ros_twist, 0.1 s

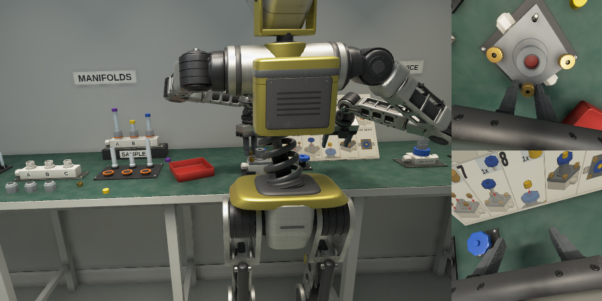R 392 -279 105, 52 -1 -85, -2 -100 0, 76. L 417 56 73, 0 0 -100, -61 79 0, 28. Base. Camera -751 155 451, 95 0 -30, -1 -100 -3

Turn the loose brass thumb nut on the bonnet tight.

right_twist: {linear: {x: 0.000, y: 0.000, z: 0.000}, angular: {x: 0.00, y: 0.00, z: 0.00}}
right_gripper: {position: 0.076}
left_twist: {linear: {x: 0.000, y: 0.000, z: 0.000}, angular: {x: 0.00, y: 0.01, z: 2.26}}
left_gripper: {position: 0.028}
cmd_vel: {linear: {x: 0.000, y: 0.000}, angular: {z: 0.00}}
